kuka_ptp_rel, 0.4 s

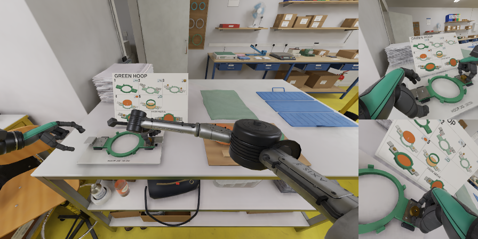R joints 74 -4 -89 71 37 -82 84, 506 139 44, 0 0 -100, 100 -10 0, 12, tips 13 28 124, 15 65 125, 7 45 69, -10 41 62, -21 40 56. L joints 70 101 -91 102 157 -28 -42, 436 411 123, 22 -57 -79, -97 0 -26, 66, tips 15 -6 124, 24 -87 125, 6 -87 126, -10 -41 66, -21 -39 60. Torso joints 424. Base. Head 0 38. Camera 88 -1 496, 78 0 -62, 0 -100 0

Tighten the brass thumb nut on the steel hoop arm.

R: PTP_REL {A1 -0.03, A2 0.38, A3 0.03, A4 0.46, A5 -0.03, A6 0.00, A7 0.09}
R: GRIP(14.4)
R: SET_thumb({thumb_x -15.5, thumb_y 2.2, thumb_z 0.1})
R: SET_index({index_x 13.7, index_y -2.2, index_z 0.1})
L: PTP_REL {A1 -0.14, A2 0.09, A3 0.25, A4 0.42, A5 -0.47, A6 0.29, A7 0.49}
L: GRIP(66.0)
